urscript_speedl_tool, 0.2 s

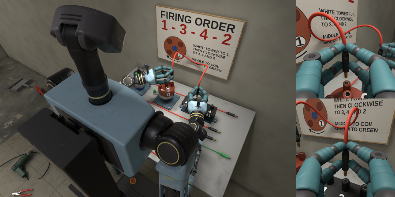R 196 640 643, 21 -9 97, 98 -1 -21, 0, tips 19 -8 131, 19 9 132, -19 11 131, -19 -12 130. L 73 606 751, 99 -9 14, 14 2 -99, 0, tips 19 7 131, 19 -9 132, -19 -12 131, -19 12 130. Base. Camera 799, -5 72 69, 100 7 0

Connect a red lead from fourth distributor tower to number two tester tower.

speedl(in_tool([-0.039, 0.001, 0.002, 0.00, 0.00, 0.00]), a=5) # right
rq_move(255) # right
set_thumb([0.000, 0.000, 0.000]) # right
set_index([0.000, 0.000, 0.000]) # right
set_middle([0.000, 0.000, 0.000]) # right
set_ring([0.000, 0.000, 0.000]) # right
speedl(in_tool([-0.050, 0.009, 0.010, 0.00, 0.02, 0.05]), a=5) # left
rq_move(255) # left
set_thumb([0.000, 0.000, 0.000]) # left
set_index([0.000, 0.000, 0.000]) # left
set_middle([0.000, 0.000, 0.000]) # left
set_ring([0.000, 0.000, 0.000]) # left
set_base([0.000, 0.000, 0.00])
